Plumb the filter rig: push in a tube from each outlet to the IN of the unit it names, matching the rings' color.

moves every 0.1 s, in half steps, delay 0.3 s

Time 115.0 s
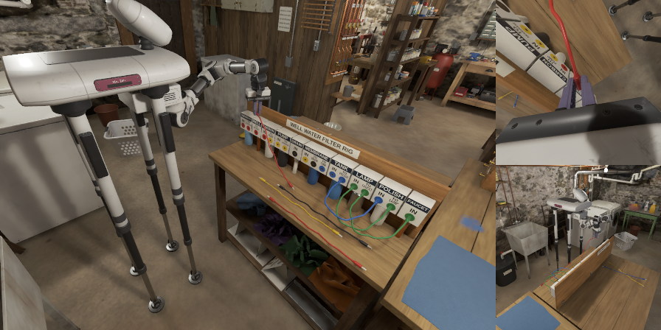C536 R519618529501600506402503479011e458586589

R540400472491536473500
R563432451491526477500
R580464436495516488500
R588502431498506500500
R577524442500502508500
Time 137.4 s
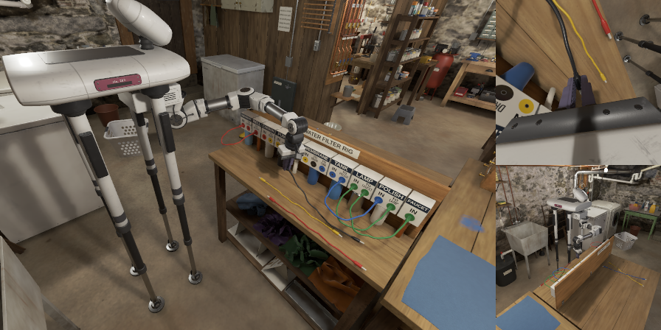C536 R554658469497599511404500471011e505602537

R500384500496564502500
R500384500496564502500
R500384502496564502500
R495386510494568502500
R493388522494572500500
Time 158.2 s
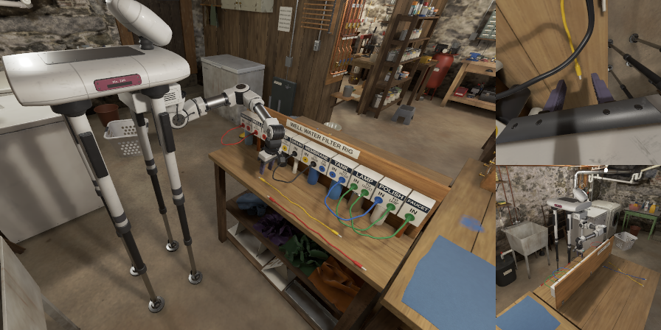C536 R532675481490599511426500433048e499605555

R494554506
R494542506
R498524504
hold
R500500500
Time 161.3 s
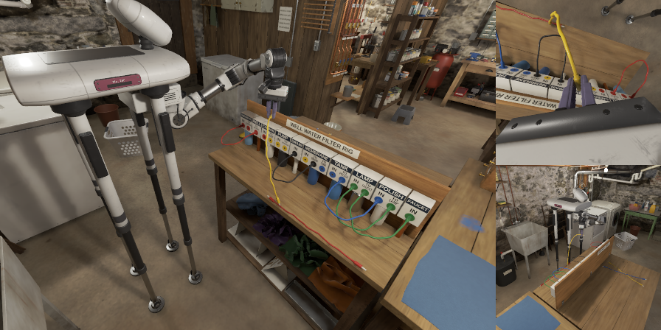C536 R532600482504600501407503538011e490581554

R520394463466546466500
R533418442474546470500
R544470422491534485500
R549522415506520502500e541500414
R549556413519510511500e542498398
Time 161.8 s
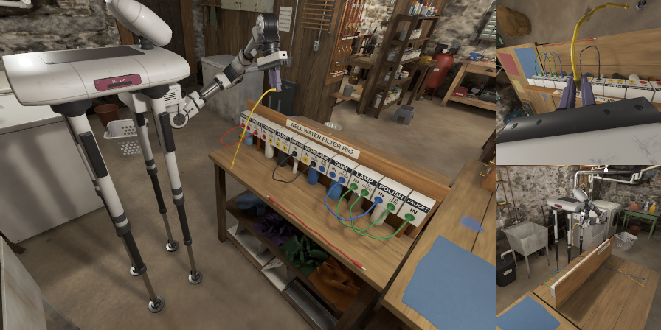C536 R534572476523590463435542564011e488580558

R545570420525506513500
R533582440531504516500
R522592461535502516500
R513600487539500516500
R506602504539500516500
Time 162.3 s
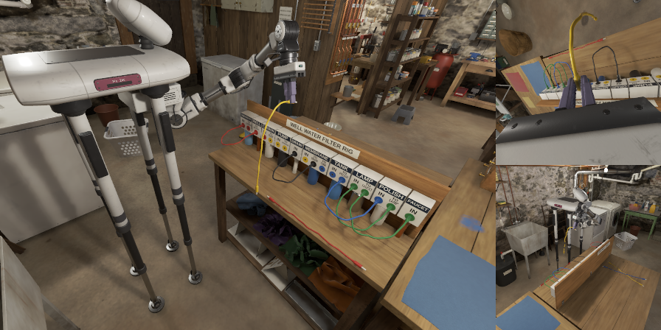C536 R546580456513594470444532577011e497579536

R507604518529498512500
R513604525518498507500
R522606531506496502500e512542541
R526606536502494500500e505534548
R524608537502492498500e503536552
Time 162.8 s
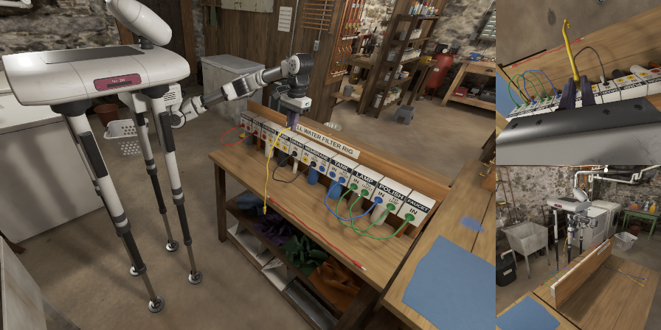C536 R549605455501600499442501581011e501584523

R518608537504492494500
R512610533509492488500
R510606531511492485500
R518590531511494487500
R530572534506496492500
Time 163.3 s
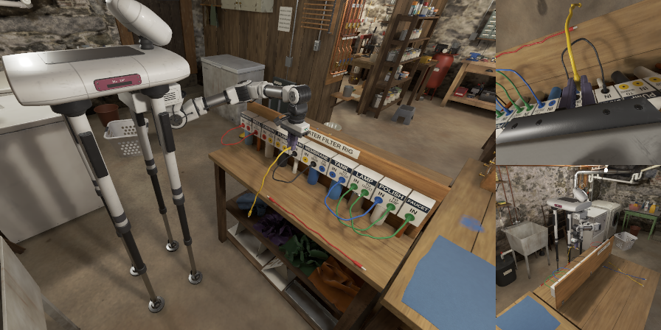C536 R554633464503600503437499578011e503594534

R538554530
R540540528500498498500
R543532526
R542528528
R541528526
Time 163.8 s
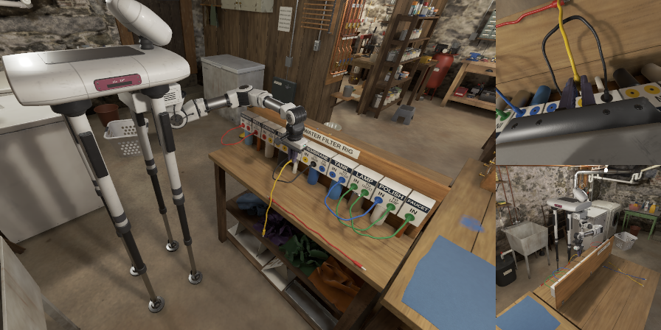C536 R561652472510599510434499575011e504602541

R535526522
R523516513
hold
hold
hold
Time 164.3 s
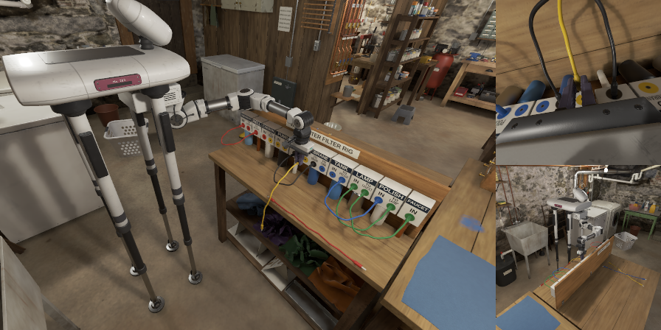C536 R571659478511599510434500575011e505606541

hold
hold
hold
hold
hold
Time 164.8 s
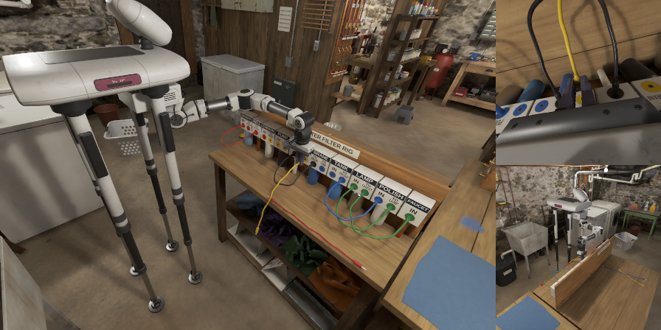C536 R571660479511599510434500575011e505607540

R504500506498500504500
R509500511496500506500
R513500513496500506500
R513500513
R513498513
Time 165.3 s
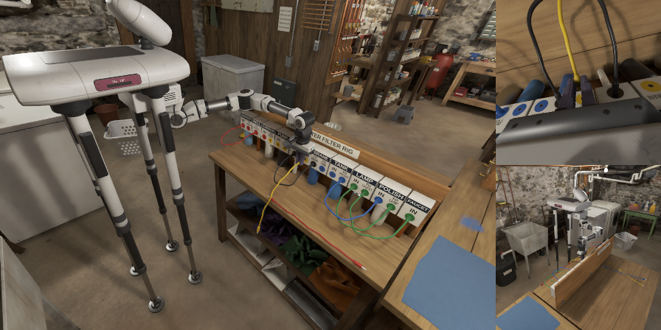C536 R571660479510599509434500575011e505607540

R513498513
hold
R506500506502500498500
hold
R506500506
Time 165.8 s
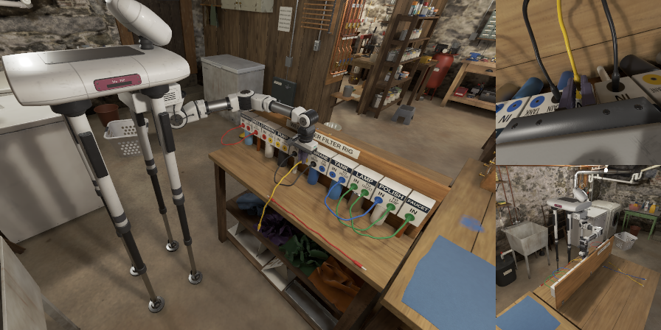C536 R574659481507599507434500575011e505608540

hold
R508500508
R511500513
R515500517
R517500519502498496500
R517500521504498494500
R521502525
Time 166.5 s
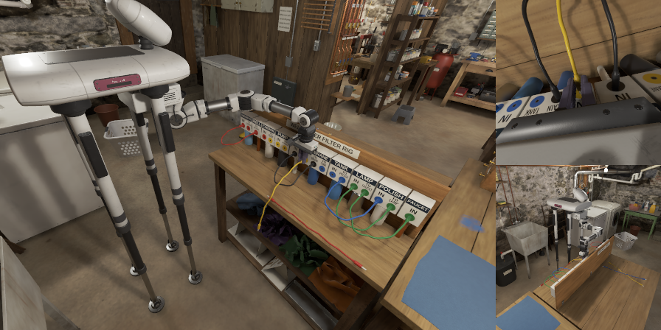C536 R575659482507599507435499576011e505608540

R524502527
R528502532504498494500
R528502532506498492500
hold
hold
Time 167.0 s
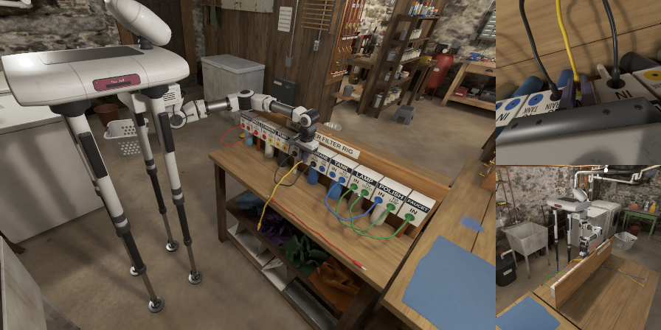C536 R576659483507599507435499576011e505608540

R517500521504498494500
R511500515502496496500
R504500506500496498500
R498500498500498500500
R496500498
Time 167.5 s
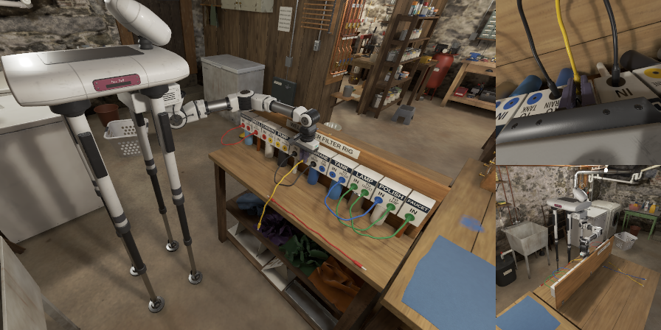C536 R577660483508599507435499576011e505608540

hold
hold
R498500502500500502513
R500500502
hold
hold
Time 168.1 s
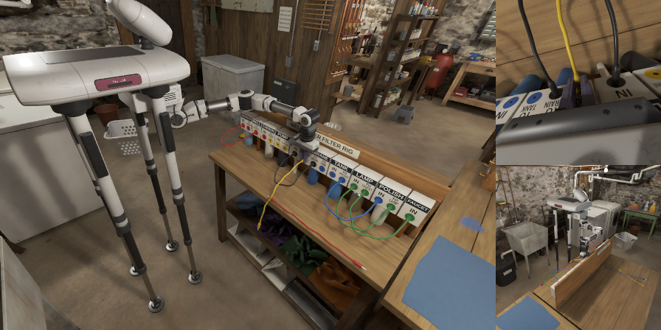C536 R577660483508599507434500575011e505608540

hold
hold
hold
R487474489498496500500
R469450474498488502524
R445446451492468508500
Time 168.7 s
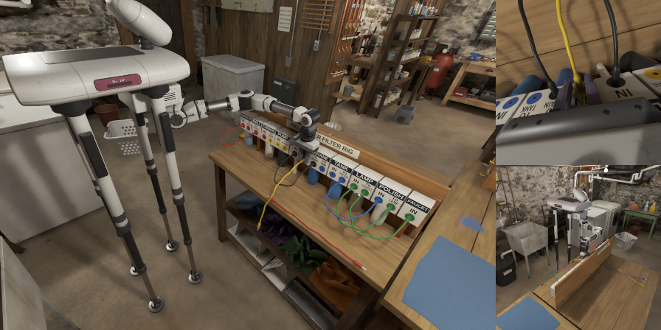C536 R577660483507599507434499575024e505608540

R426466434485450513500
R416486423481438515500
R414496421479434513500
R412498419475432511500
R414498419473430509500
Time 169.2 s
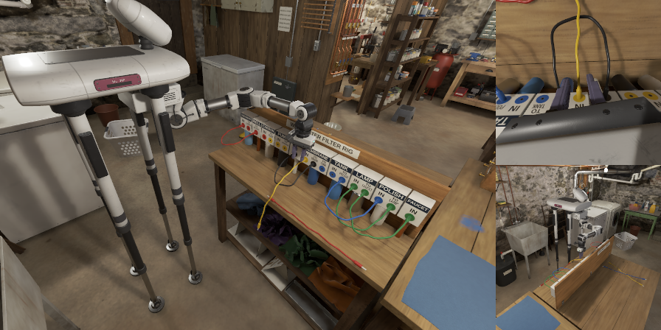C536 R565651473501600501418500557038e505604539

R416498419474430507500e495516526
R418498419474430503500e495512522
R420496419474430499500
R420496419474432497500
R422498421474432495500
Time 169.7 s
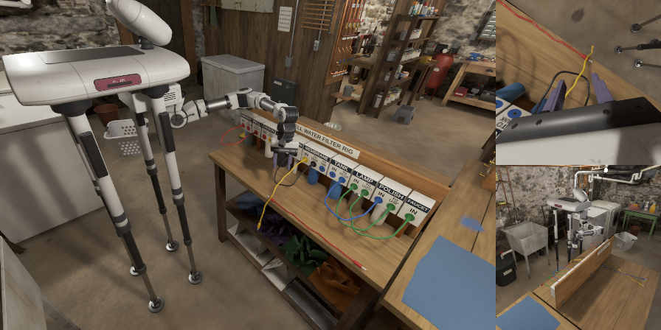C536 R545650454499598482400500507048e504606544

R426502426474430491500
R434510432477430487500
R439518440479432485500e509468440
R453534451483430483500e515478421
R464546464485430481500e517492405
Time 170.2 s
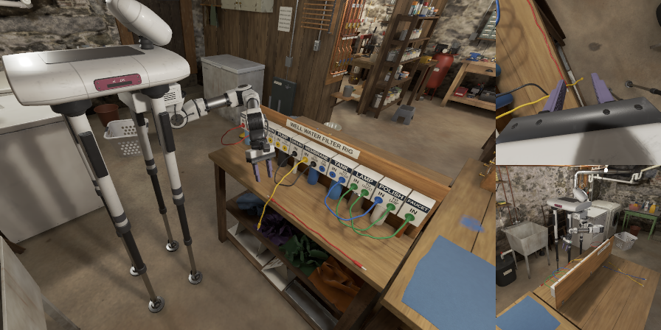C536 R524650433524591465417501444048e503602544

R475562475487430479500e518508393
R483574485489430477500e515520381
R492590498491430475500
R500600506495430476500
R503608512499430476500e493560371
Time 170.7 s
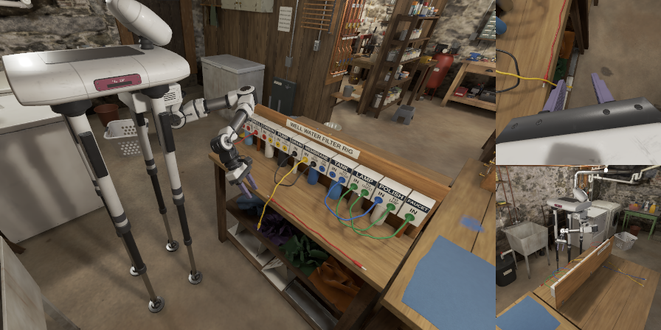C536 R515659423554581476458501409048e506598524

R503610514503430476500e480558365
R501608514505430474500e468554366
R499608516507432476500e463576382
R499604516509438478500
R501602518511446485500
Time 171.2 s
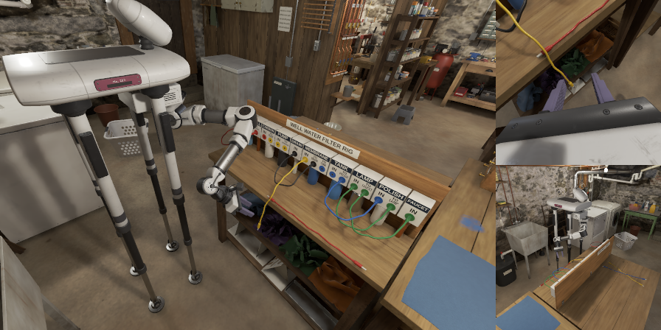C536 R514687425575564518523500403048e506611492

R507598518509462488500
R513590519504476492500
R515576519502490496500
R515560515
R510536509
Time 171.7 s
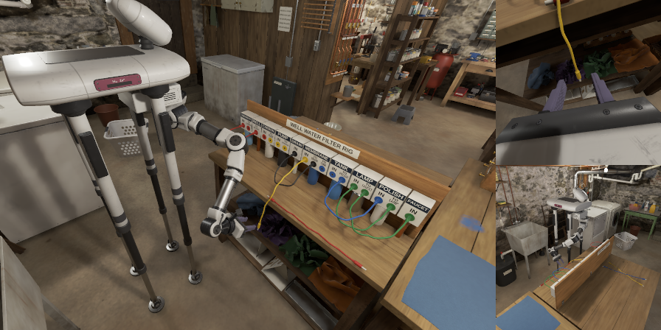C536 R515712429567549555563500423048e496633470

hold
hold
hold
hold
R515504515500500500486
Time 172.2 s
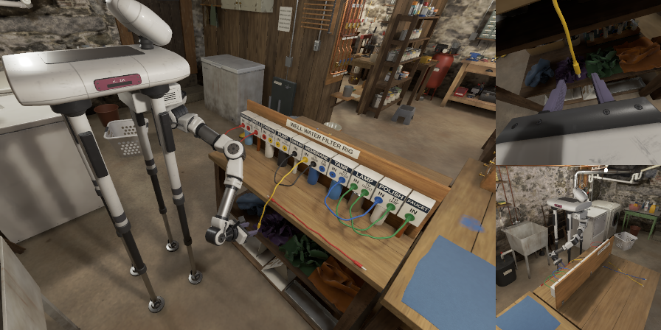C536 R518723431566548557566500424048e494642469

R530510530
R538516536
R534518532
R530518528
R525516523
R515510513
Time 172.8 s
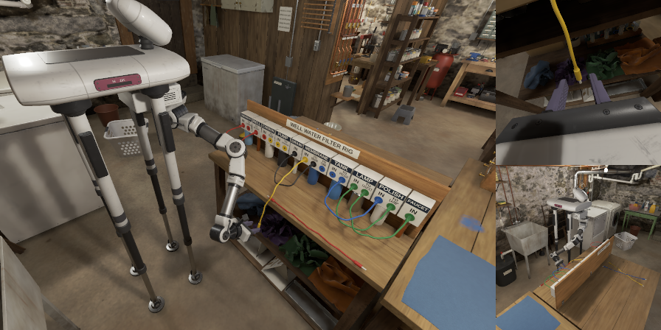C536 R522724436566548557565500424034e496641473

hold
hold
R498500500500500500466
hold
hold
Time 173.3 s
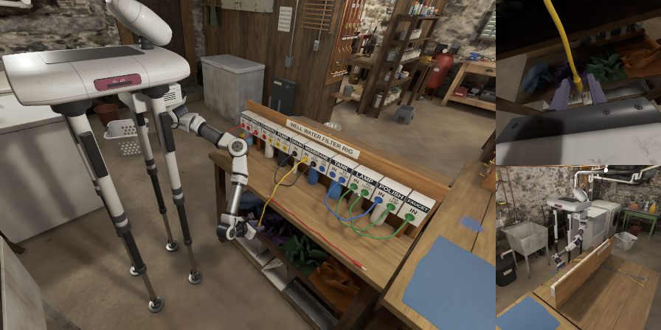C536 R528728441566548557565500424034e498642476

hold
hold
hold
hold
hold
R492470492500502500500
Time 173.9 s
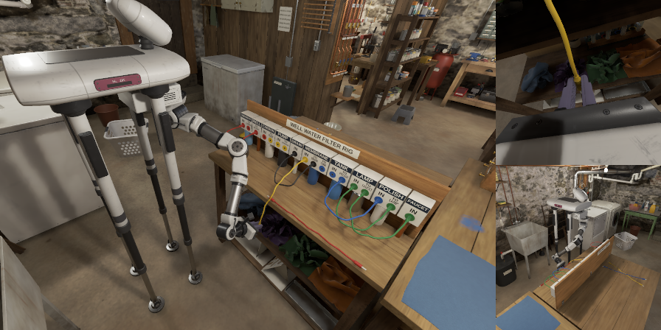C536 R527728441566548557565500424011e498642476

R485436483500506502500
R481406477496516506500
R485394479491528512500
R495388482489544517500
R499386484489556521500e531372586
R501386486491562526500e520366599
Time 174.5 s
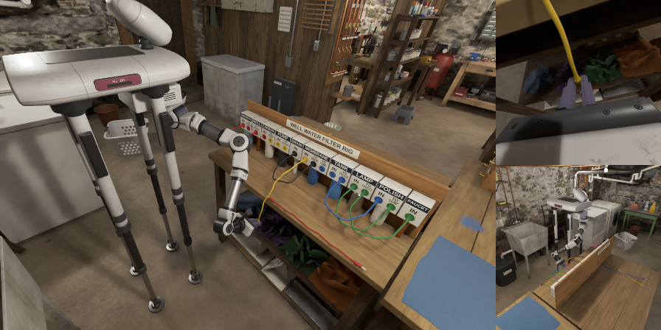C536 R525720438568549555563500422011e500635478

R499384486492564528500
R497386486494566530500
R495386488496566530500e494428640
R495384488500566528500e492466640
R497384490505566526500e489486632
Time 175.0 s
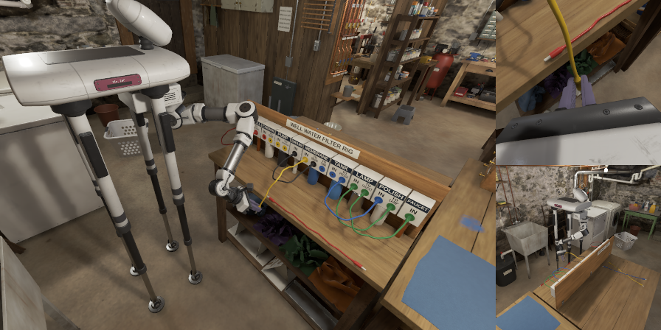C536 R524689434573567515519501402011e506604499

R498388496507566526500e480482609
R498394504511566527500e481494589
R501404518513566525500e488518573
R506420534517566523500e491524560
R513440553521566521500e491520550
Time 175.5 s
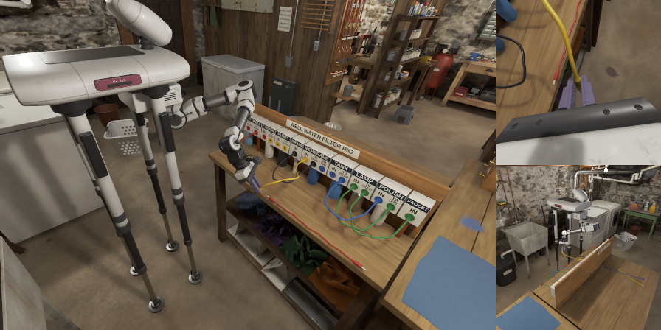C536 R522663431554582482467501405011e503592531

R516456567523566519500
R521472585525566515500
R526484602525566513500
R530496612528566510500
R531500618530566506500e482496535
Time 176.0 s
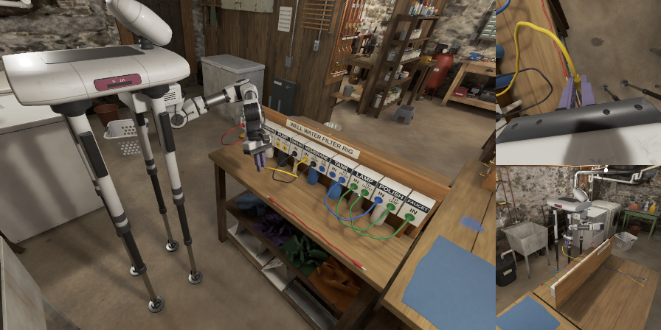C536 R523642441519595474418501443011e500596546

R535502620530566502500e480490533
R537502620530566500500
R539506618530566496500
R540512612531566492500
R539532596529566488500
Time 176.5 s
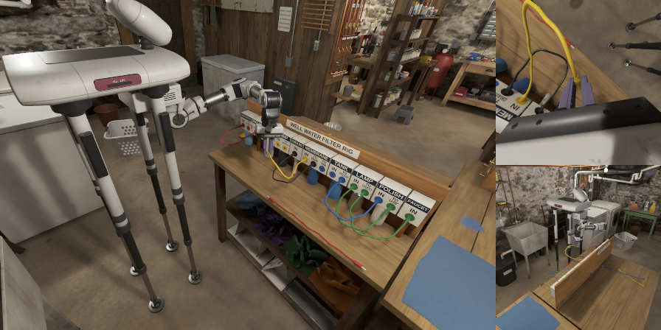C536 R531639469501600492400500497011e496597556

R538554576527566486500
R539580554525564483500
R540590538521560483500
R538572530515542487500
R536544530506522492500
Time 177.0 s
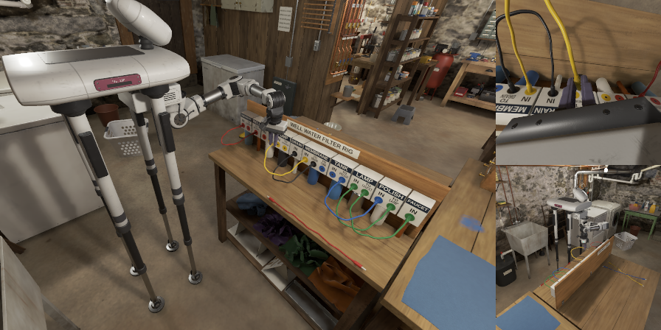C536 R539644493508599513411501546011e491598565

R525518521
hold
hold
hold
hold
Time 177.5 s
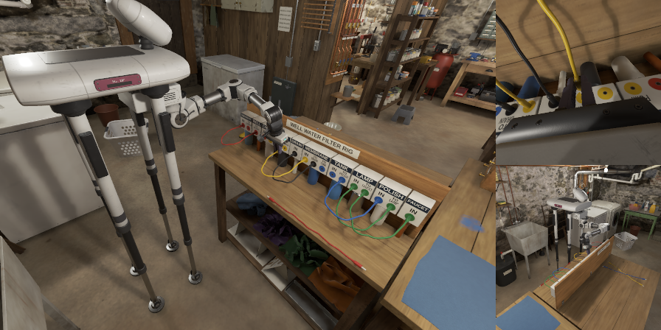C536 R549660504524595520434500575011e489604570

hold
R506498504
R510498509500500502500
R513498511
R513500513
R515500513
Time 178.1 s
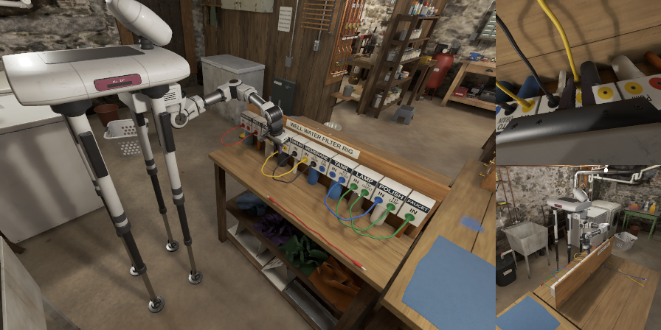C536 R550660504524595520434501575011e489604570

R513500513502500498500
hold
hold
R506500504
hold
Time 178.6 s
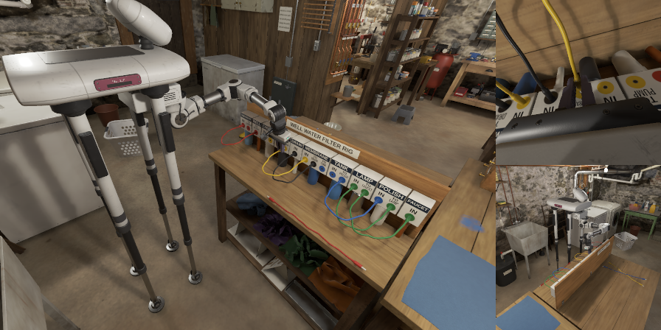C536 R553660506523595520434500575011e489604570

hold
R510500509
R513500513
R515500515
R515500515502498496500
R517502519504498494500
R521502521
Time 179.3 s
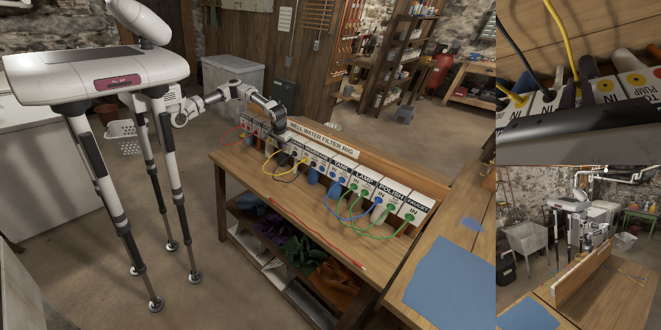C536 R554660507523595520434500575011e489604570

R523502523
R525502525504498494500
hold
hold
R515502517502500496500
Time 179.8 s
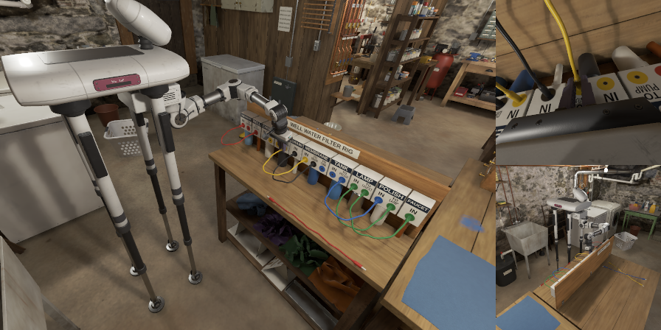C536 R555660508523595521434500575011e489604570

R509502511502500498500
R502500504500500500500
R496500498
R496500496500498502500
hold
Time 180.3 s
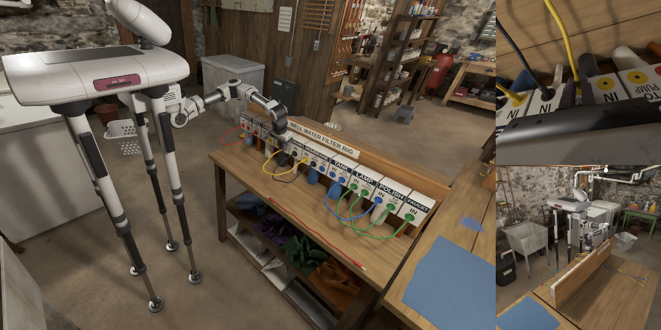C536 R555660508523595520434500575011e489604570

R496500498
hold
hold
R498500498498500500513
R498500500
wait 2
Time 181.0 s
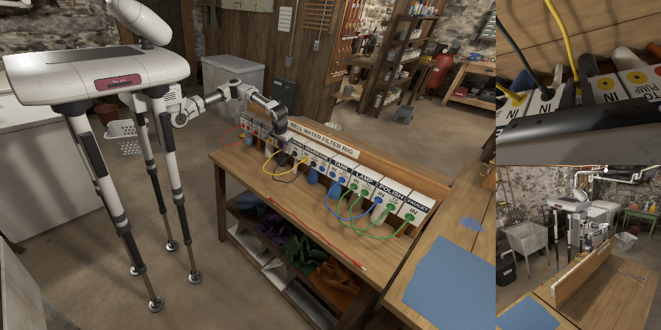C536 R555660508523595521434499575011e489603570

R500500500
hold
hold
hold
hold
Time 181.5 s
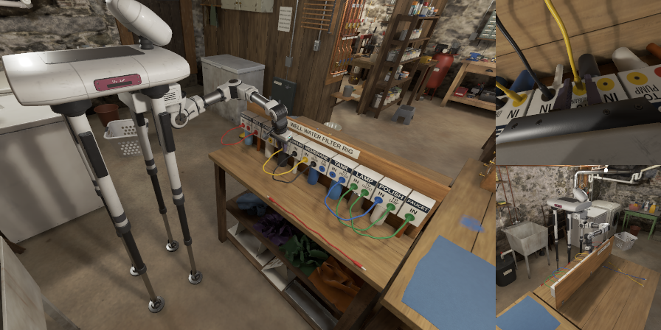C536 R554660508523595520434500575024e489604570

R494474494500500502500
R489446489
R487416489496500506500
R490404493489500511524e496472494
R498396498485500515500
R502396500483500519500
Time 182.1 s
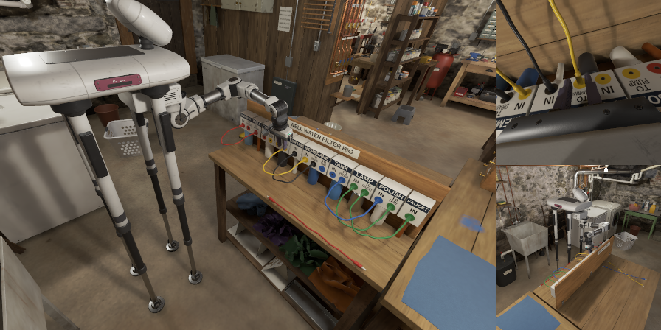C536 R553653507522596520434500575024e489601570

R504396502483500519500
R504400502485500519500
R502418502487502515500
R502438502489500511500
R500466502494500508500
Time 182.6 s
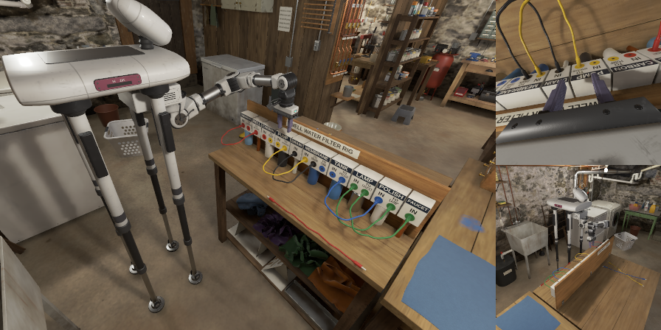C536 R553630506509599508434500575048e488593567

hold
hold
hold
hold
B501499500
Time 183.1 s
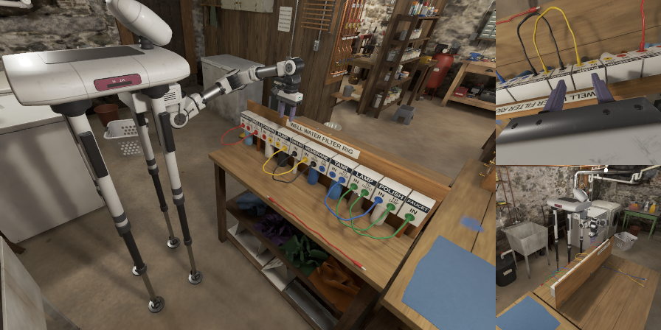C536 R553616507499600500434500575048e489589563

B508494499
B520486497
B533477496
R508506500 B542471495
B542470495
B535475495
B521485497
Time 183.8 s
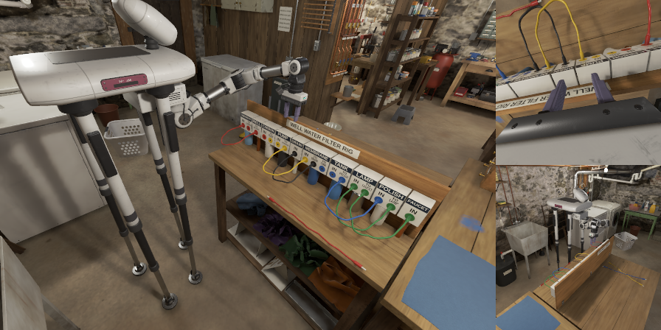C536 R558615506500600500434500575048e498589563

hold
hold
hold
hold
hold
